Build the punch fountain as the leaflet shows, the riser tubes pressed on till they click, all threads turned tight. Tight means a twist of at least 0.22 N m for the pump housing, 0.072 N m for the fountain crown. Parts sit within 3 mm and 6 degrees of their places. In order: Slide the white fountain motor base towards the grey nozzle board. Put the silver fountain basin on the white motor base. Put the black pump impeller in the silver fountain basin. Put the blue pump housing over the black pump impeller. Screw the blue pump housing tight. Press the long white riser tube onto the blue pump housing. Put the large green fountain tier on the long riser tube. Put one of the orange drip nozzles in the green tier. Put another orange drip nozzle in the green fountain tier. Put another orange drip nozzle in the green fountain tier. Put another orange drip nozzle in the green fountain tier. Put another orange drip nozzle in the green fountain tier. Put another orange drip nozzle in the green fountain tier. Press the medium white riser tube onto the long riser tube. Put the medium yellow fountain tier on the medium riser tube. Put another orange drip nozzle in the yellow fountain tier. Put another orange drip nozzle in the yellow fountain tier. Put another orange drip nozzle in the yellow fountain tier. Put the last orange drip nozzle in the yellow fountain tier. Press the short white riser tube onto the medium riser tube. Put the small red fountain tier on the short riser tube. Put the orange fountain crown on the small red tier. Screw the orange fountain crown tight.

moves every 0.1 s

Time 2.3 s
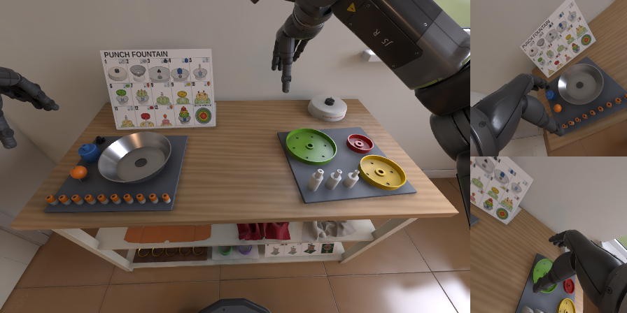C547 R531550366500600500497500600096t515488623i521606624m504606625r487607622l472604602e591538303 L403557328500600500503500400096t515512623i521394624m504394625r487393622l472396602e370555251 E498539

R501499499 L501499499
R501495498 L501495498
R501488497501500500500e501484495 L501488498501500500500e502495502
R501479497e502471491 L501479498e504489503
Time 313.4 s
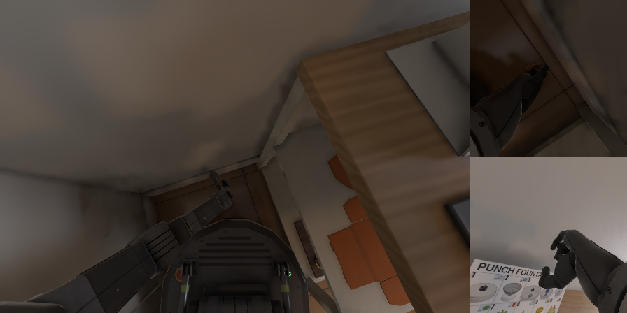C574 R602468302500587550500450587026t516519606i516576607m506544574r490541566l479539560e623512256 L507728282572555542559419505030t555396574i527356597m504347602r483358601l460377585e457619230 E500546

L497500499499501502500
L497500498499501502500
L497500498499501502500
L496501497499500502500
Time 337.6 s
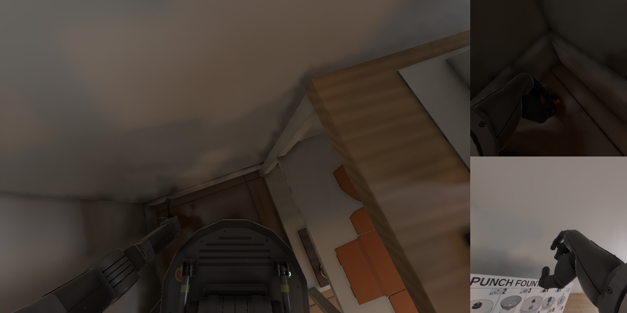C574 R603468302500587550500450587026t516519606i516576607m506544574r490541566l479539560e623513256 L426745242520597516596478515005t514469624i516443626m507455563r490457556l478458551e433620215 E500546

hold
hold
B497499500
L500499500 B486495500
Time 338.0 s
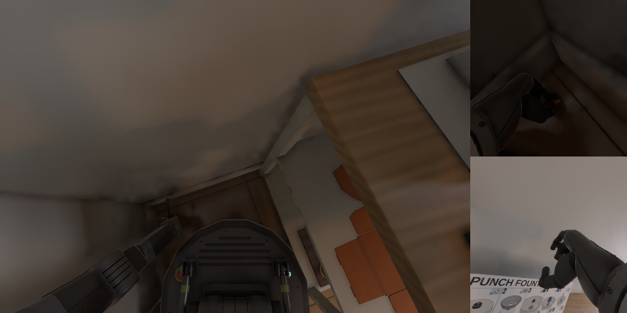C574 R603468302500587550500450587026t516519606i516576607m506544574r490541566l479539560e623512256 L427745242520597516596478515005t514469624i516443626m507455563r490457556l478458551e433620214 E500546

B471490501
B461487501
B460487501
B468490501
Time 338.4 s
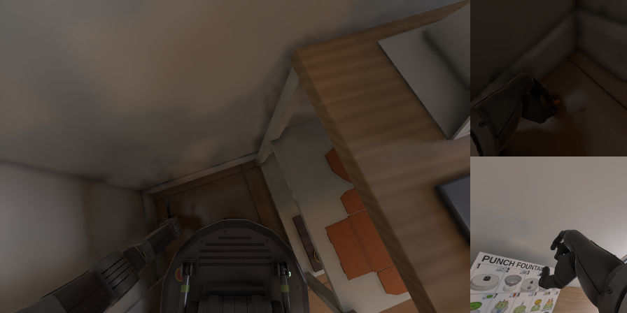C574 R603468301500586551500449586026t516519606i516576607m506544574r490541566l479539560e622513259 L426745243519597516596478515005t514469624i516443626m507455563r490457556l478458551e432620217 E500546

Lt502490497 B483495501
hold
hold
hold
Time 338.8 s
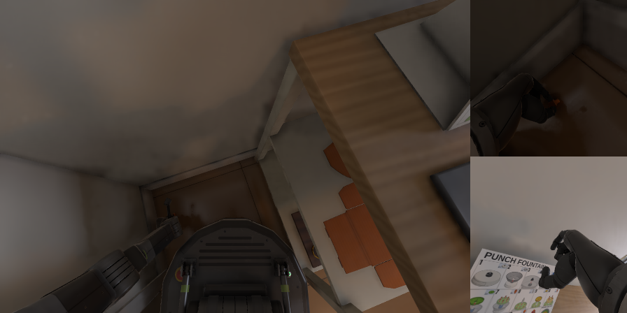C574 R602468302500587550500450587026t516519606i516576607m506544574r490541566l479539560e623512256 L427745242520597516596478515005t515469624i516443626m507455563r490457556l478458551e433620214 E500546

hold
hold
hold
hold
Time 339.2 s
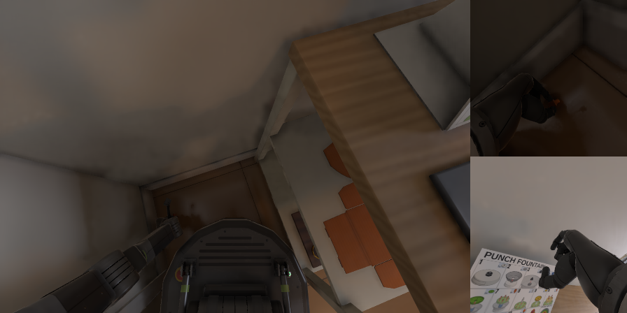C574 R603468302500587550500450587026t516519606i516576607m506544574r490541566l479539560e623513256 L426745242520597516596478515005t515469624i516443626m507455563r490457556l478458551e433620214 E500546

hold
hold
L503499503
L506498506500501499500
L512498511500502497500
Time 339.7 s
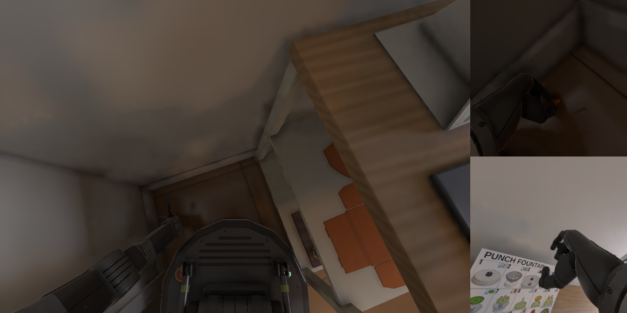C574 R603468302500587550500450587026t516519606i516576607m506544574r490541566l479539560e623513256 L428745244520597516596478514005t515469624i516443626m507455563r490457556l478458551e433620215 E500546

L516497515501503497500
L522496520501504496500
L525496521500504495500
L528496522501504495500
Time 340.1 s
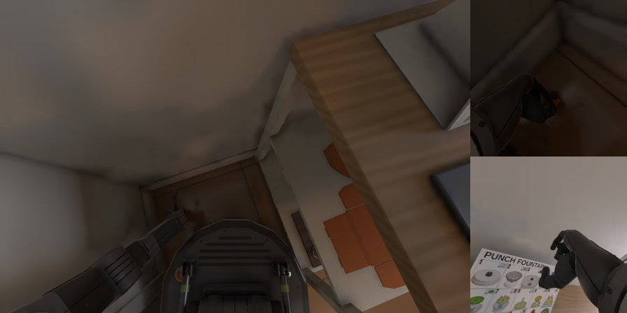C574 R603468302500587550500450587026t516519606i516576607m506544574r490541566l479539560e623513256 L436744251526595515596472510005t515469624i516443626m507455563r490457556l478458551e434620217 E500546

L530496522501505495500
L532495521501505494500
L532495520501505494500
L531495518501505495500
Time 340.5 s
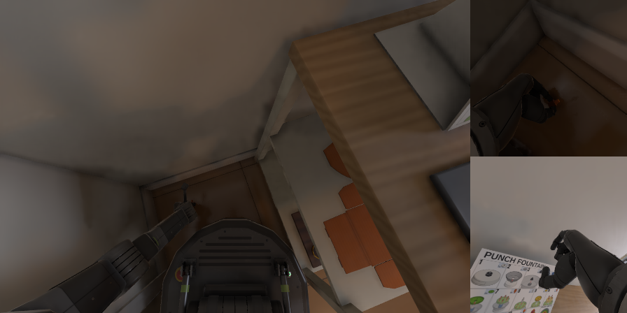C574 R603468302500587550500450587026t516519606i516576607m506544574r490541566l479539560e623513256 L450742260535593514594465502005t515469624i516443626m507455563r490457556l478458551e438621220 E500546

L530496515500504495500
L525496512500504496500
L522496510501503496500
L516497506501502497500
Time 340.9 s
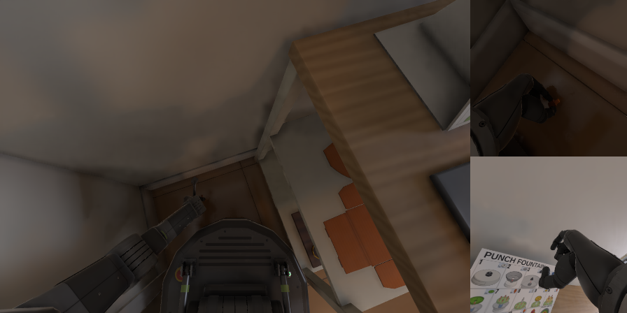C574 R603468302500587550500450587026t516519606i516576607m506544574r490541566l479539560e623512256 L461740265541590512591459497005t515469624i516443626m507455563r490457556l478458551e443621223 E500546

L511498503500501498500
L505499502500501499500
hold
hold
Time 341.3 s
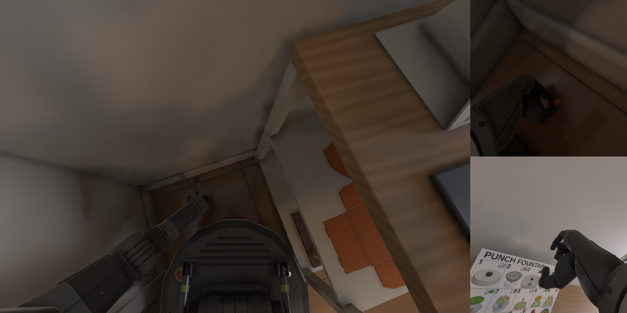C574 R603468302500587550500450587026t516519606i516576607m506544574r490541566l479539560e623512256 L464740266543590512590457496005t515469624i516443626m507455563r490457556l478458551e444621224 E500546

hold
B496499501
B485495503
B470491506
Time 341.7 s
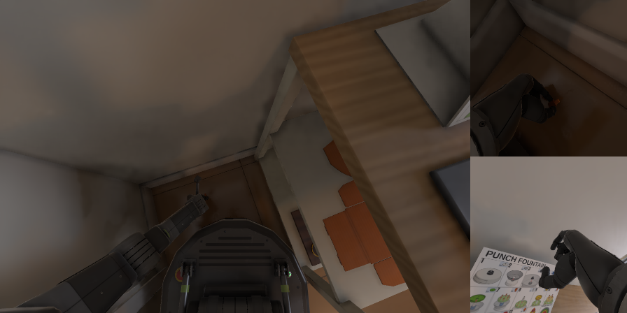C574 R602468302500587549500451587026t516519606i516576607m506544574r490541566l479539560e623512256 L465740265543590511590457496005t515469624i516443626m507455563r490457556l478458551e444620224 E500546

B457487509
B451485510
B452485510
B461488508
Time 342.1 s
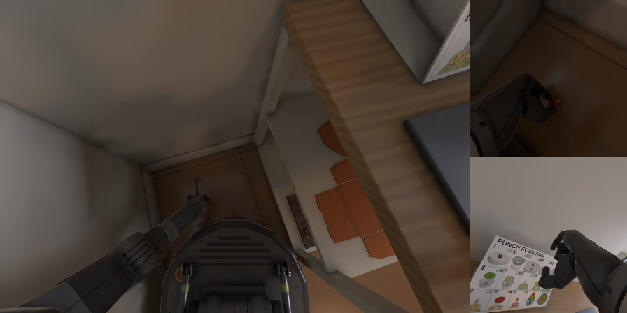C574 R603468301500586551500449586026t516519606i516576607m506544574r490541566l479539560e622513259 L464740267543590512590458495005t515469624i516443626m507455563r490457556l478458551e443621227 E500546

B475492505
B488496503
Lt503490498 B488496502
B476492504
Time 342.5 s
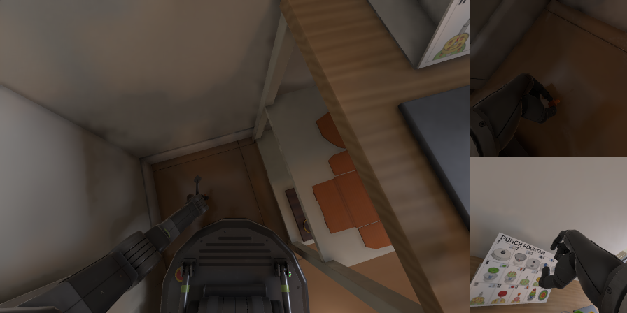C574 R602469302500587549500451587026t516519606i516576607m506544574r490541566l479539560e623512256 L464740265543590511590457496005t516469624i516443626m507455563r490457556l478458551e444620224 E500546

B461487507
B452484508
B452484507
B461487506
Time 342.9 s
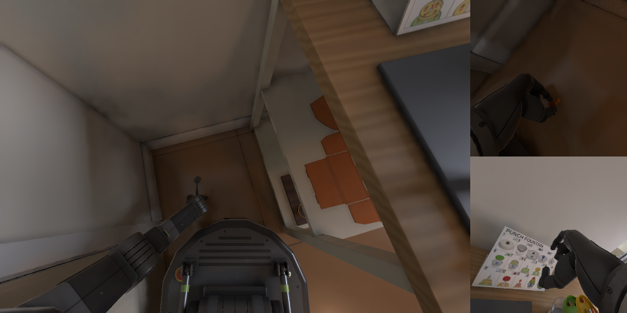C574 R603468301500586551500449586026t516519606i516576607m506544574r490541566l479539560e622513259 L464740267543590512590458495005t516469625i516443626m507455563r490457556l478458551e443621227 E500546

B475491504
B489495503
Lt500490497 B491494503
B482487505
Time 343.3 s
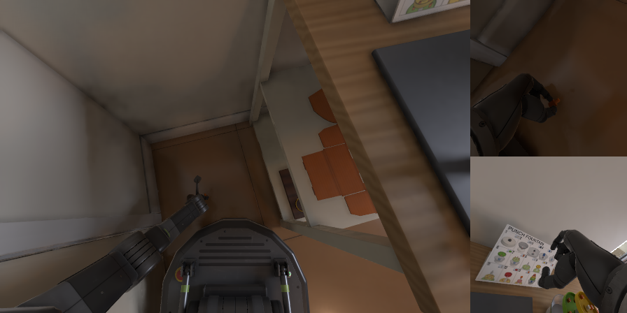C574 R602468302500587549500451587026t516519606i516576607m506544574r490541566l479539560e623512256 L465740265543590511590457496005t516469625i516443626m507455563r490457556l478458551e444620224 E500546

B469477507
B458470510
B453466511
B452465512
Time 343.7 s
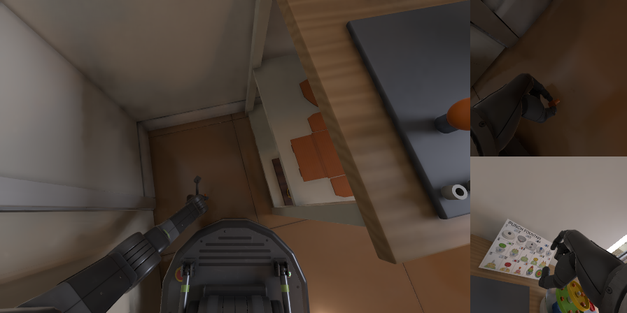C574 R603468301500586550500450586026t516519606i516576607m506544574r490541566l479539560e621512259 L464740267543590512590457495005t515469624i516443626m507455563r490457556l478458551e442621227 E500546

B454467511
B459471510
B469478508
B480485506
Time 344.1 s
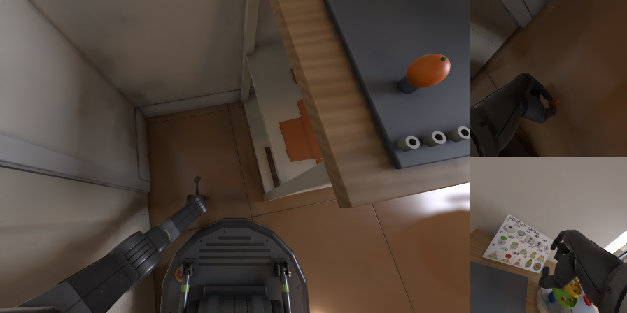C574 R602468302500586550500450586026t516519606i516576607m506544574r490541566l479539560e622513258 L463740267543590512590458496005t515469624i516443626m507455563r490457556l478458551e443621226 E500546

B491494502
B495494503
B491487506
B484476512
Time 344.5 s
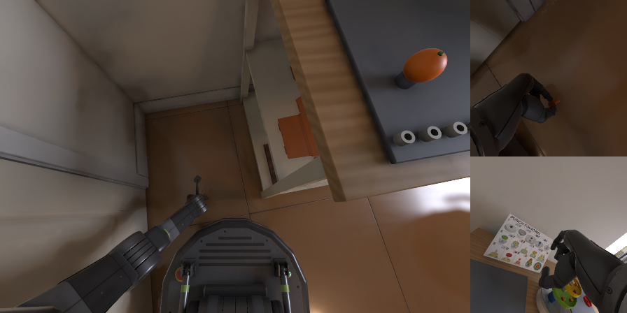C574 R602468302500587550500450587026t516519606i516576607m506544574r490541566l479539560e623512256 L465740265543589512590457496005t515469624i516443626m507455563r490457556l478458551e444620224 E500546

B477466515
B472459519
B467453522
B465449525
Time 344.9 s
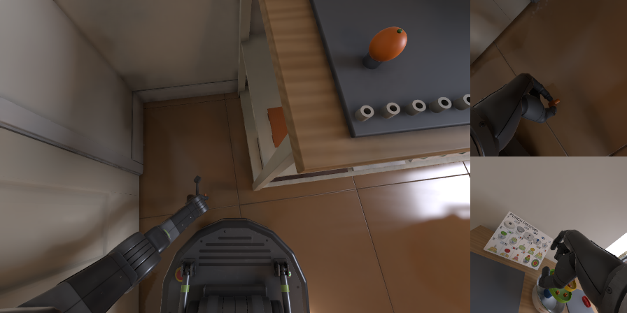C574 R603468301500587550500450587026t516519606i516576607m506544574r490541566l479539560e621512257 L464740266543590512590457496005t515469624i516443626m507455563r490457556l478458551e442621226 E500546

B463446526
B462444526
B463446525
B465448525
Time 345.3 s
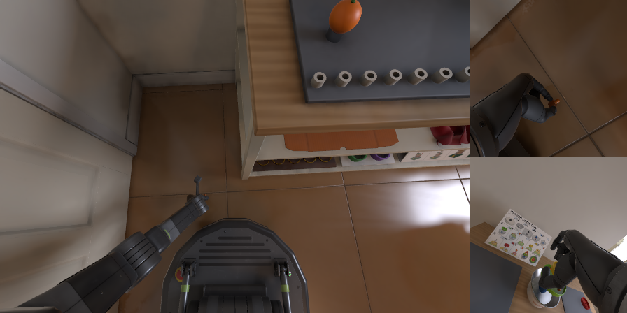C574 R603468302500587550500450587026t516519606i516576607m506544574r490541566l479539560e621513257 L464740266543590512590458496005t515469624i516443626m507455563r490457556l478458551e442621227 E500546

B468453523
B472460520
B478467516
B484476511
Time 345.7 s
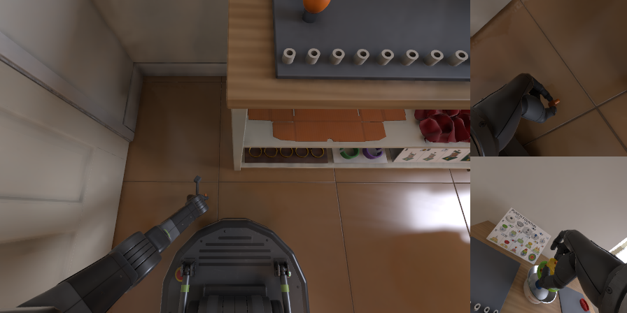C574 R602468302500587550500450587026t516519606i516576607m506544574r490541566l479539560e621513257 L464740267543590512590457496005t515469624i516443626m507455563r490457556l478458551e443621226 E500546

B490486506
hold
hold
hold
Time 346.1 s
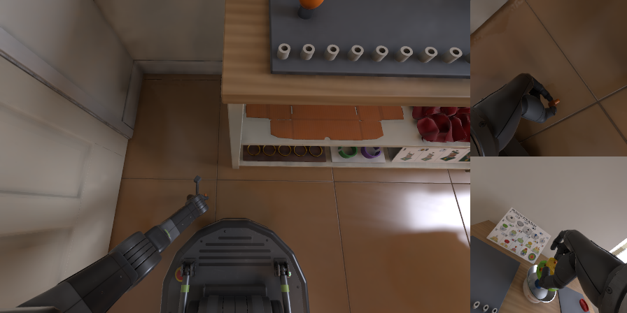C574 R602468302500587550500450587026t516519606i516576607m506544574r490541566l479539560e623512257 L464740266543590512590457496005t515469624i516443626m507455563r490457556l478458551e444621224 E500546

hold
hold
hold
hold
hold
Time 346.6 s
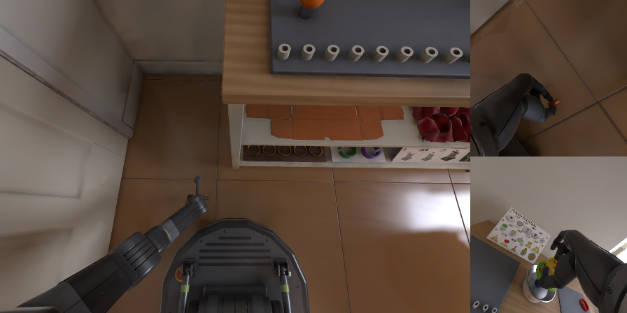C574 R603468302500587550500450587026t516519606i516576607m506544574r490541566l479539560e623512256 L464740266543590512590457496005t515469624i516443626m507455563r490457556l478458551e444621224 E500546

L500499501
L498497504500498500500
L496495509500496501500
L494492515500493501500
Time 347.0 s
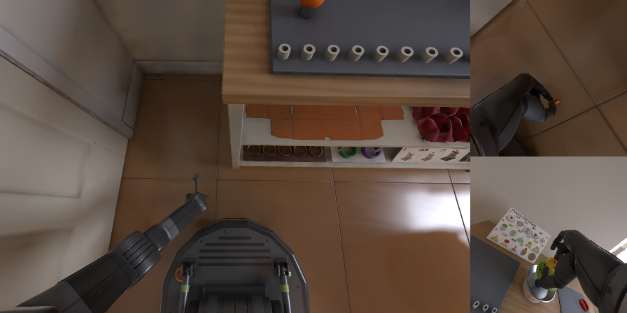C574 R603468302500587550500450587026t516519606i516576607m506544574r490541566l479539560e623512256 L463739269541590513591458499005t515469624i516443626m507455563r490457556l478458551e444621224 E500546

L493489522500490502500e497498514
L491486527499488502500e495496519
L492482531499487502500e495495521
L494478533498486503500e496495521
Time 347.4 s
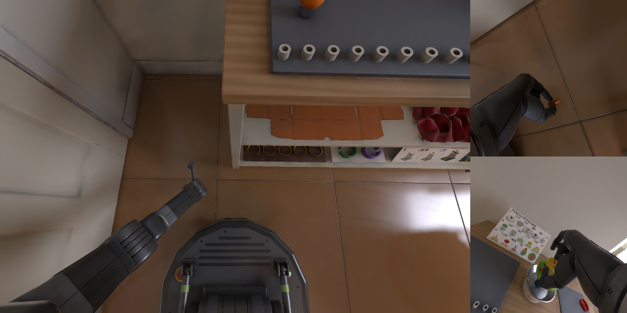C574 R603468302500587550500450587026t516519606i516576607m506544574r490541566l479539560e623512256 L460733281536591519591461516005t515469624i516443626m507455563r490457556l478458551e442619231 E500546

L496473536498486503500e496494524
L498467539498486503500e495492527
L500461540498487503500e494489530
L504457539497488503500
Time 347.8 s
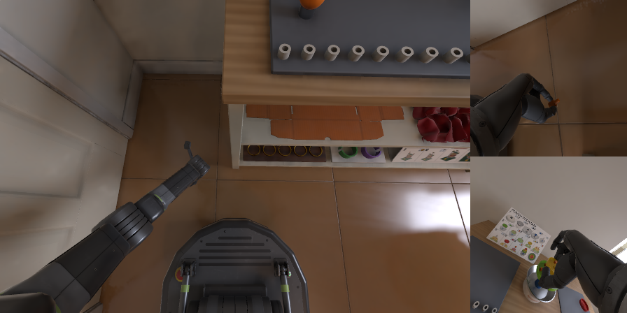C574 R603468302500587550500450587026t516519606i516576607m506544574r490541566l479539560e623512256 L459719297527594523587466535005t515469624i516443626m507455563r490457556l478458551e439616241 E500546

L506453537497491503500
L509447537497495503500
L509442537498500503500e492484530
R499498498 L509442533498504502500e484477537
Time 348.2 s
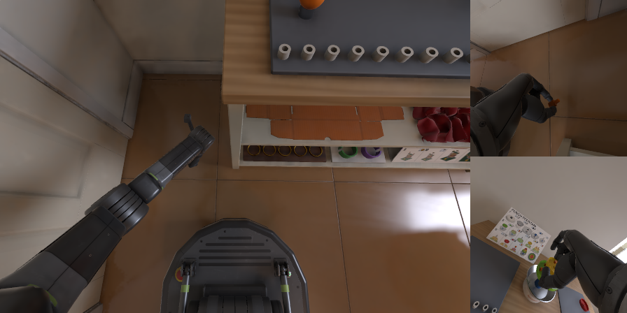C574 R603468301500587550500450587026t516519606i516576607m506544574r490541566l479539560e623512256 L462696312522595521587471540005t515469624i516443626m507455563r490457556l478458551e437611251 E500546

L507449526498507502500e481473538
L507444525497511502500e481470538
L508428527497520503500e481467536
L509417526497528504500e481466530
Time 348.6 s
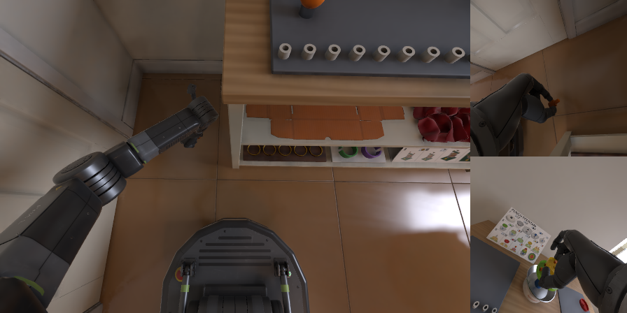C574 R603468301500587550500450587026t516519606i516576607m506544574r490541566l479539560e623512256 L466670323521597513595476522005t515469624i516443626m507455563r490457556l478458551e428599266 E500546

L508415521498534504500e481468524
L506420514498537503500e479471518
L504423508499540503500e478472513
L502425503500541504500e476472509
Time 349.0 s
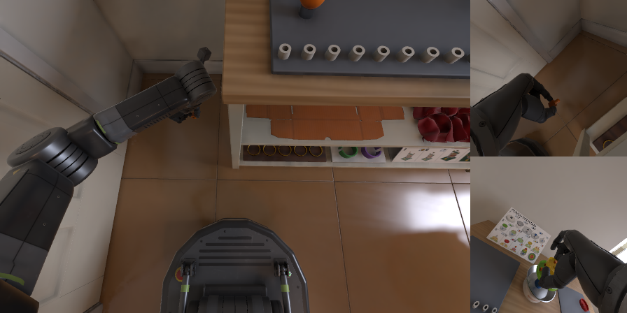C574 R603468301500587550500450587026t516519606i516576607m506544574r490541566l479539560e623512256 L468637328519598500594481470005t515469624i516443626m507455563r490457556l478458551e419586274 E500546

L500428498501542504500e475473506
L499431492501542504500e473475502
L497434487501542503500e473477498
L496437483502541503500e472478495
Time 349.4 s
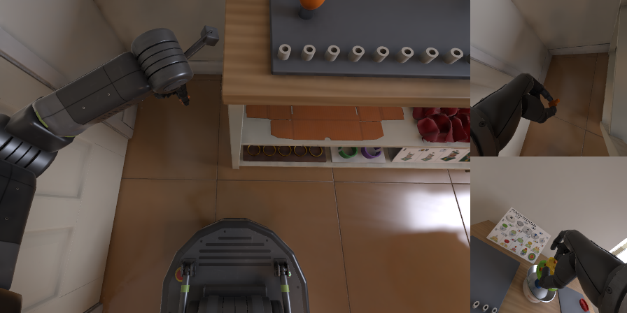C574 R603468301500587550500450587026t516519606i516576607m506544574r490541566l479539560e623512256 L467609324511599492561487422005t515469624i516443626m507455563r490457556l478458551e408575275 E500546

L495443479502540503500e473481492
L493447475502538502500e473483489
L491451472503536502500e472485485
L489456470503534501500e473487482
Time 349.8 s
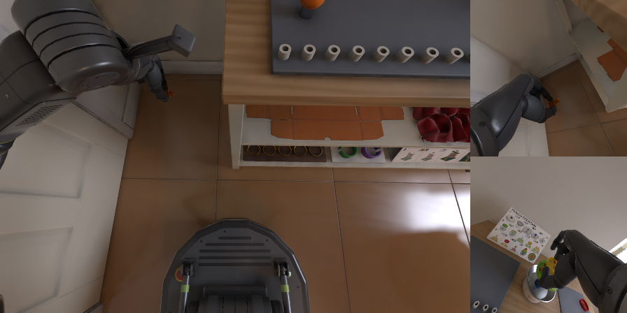C574 R603468301500587550500450587026t516519606i516576607m506544574r490541566l479539560e623512256 L464587313503600493511493401005t515469624i516443626m507455563r490457556l478458551e396568271 E500546

L488462470503531501500e475490480
L488468471503527500500e477493480
L489474474502523500500e480495480
L489479476502520500500e482496479
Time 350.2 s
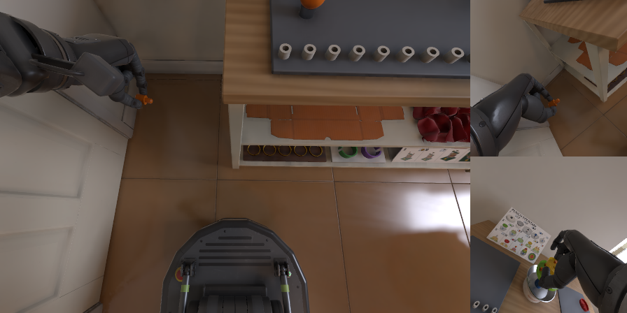C574 R603468301500587550500450587026t516519606i516576607m506544574r490541566l479539560e623513256 L459575302499600497474497403005t515469624i516443626m507455563r490457556l478458551e387564263 E500546

L489483480502516499500e483496480
L490487482501514499500e485497481
L491490485501511499500e488498483
L492491487501509500500
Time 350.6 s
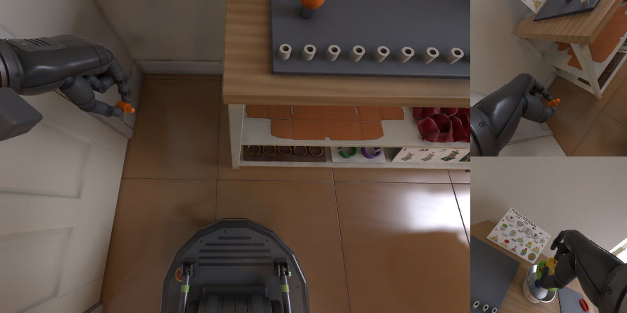C574 R603468301500587550500450587026t516519606i516576607m506544574r490541566l479539560e623512256 L455569295500600500456500410005t515469624i516443626m507455563r490457556l478458551e380562254 E500546

L494494489500507500500
L495495493500505500500
L497497495500503499500
L498498497
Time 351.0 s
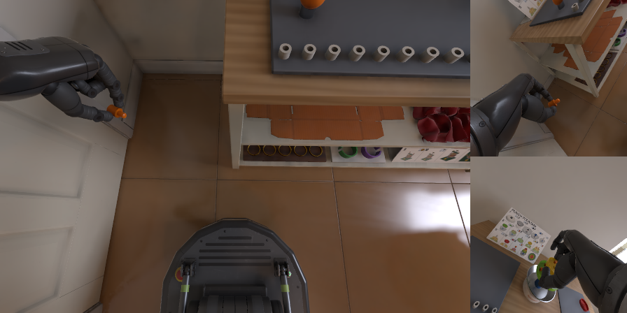C574 R603468301500587550500450587026t516519606i516576607m506544574r490541566l479539560e623512256 L453568292500600500450500413005t515469624i516443626m507455563r490457556l478458551e377561250 E500546

hold
hold
hold
R500498499 L500498499
R500494497e501497498 L500494499501500500500e502498500
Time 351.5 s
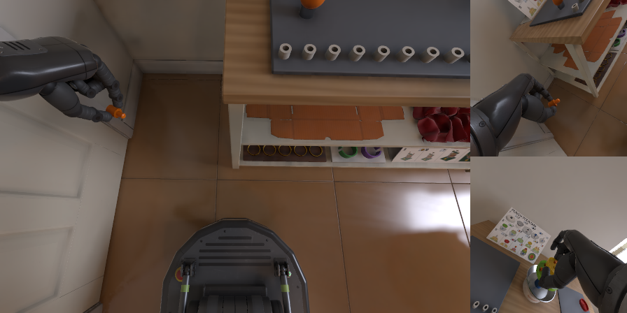C574 R603468301500587550500450587026t516519606i516576607m506544574r490541566l479539560e623512256 L453568292500600500450500413005t515469624i516443626m507455563r490457556l478458551e377560250 E500546

R499489496501500500500e501492496 L500490499e502492497
R499484495e500488495 L500485498e501486494
R500483496e500486495 L500483498501500500500e501482492
R500480498e499483495 L500480499e502478490
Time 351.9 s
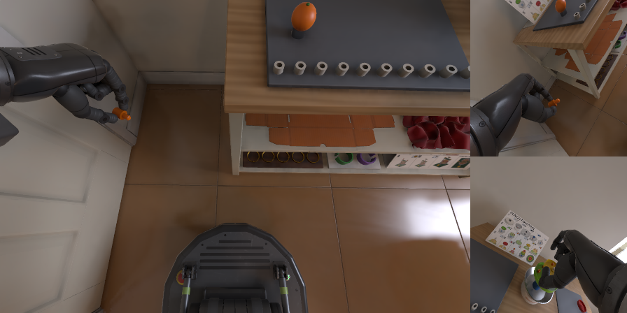C571 R603470305500586551500449586026t516519606i516576607m506544574r490541566l479539560e623516259 L453570297500600502450502413005t515469624i516443626m507455563r490457556l478458551e377564253 E500546

R500477498e499480493 L500477499e502475489
R499473497501500500500e499476492 L500473499e503472490
R499471498e498474492 L500471498e503472492
R499473499e498475493 L499473499e503474492
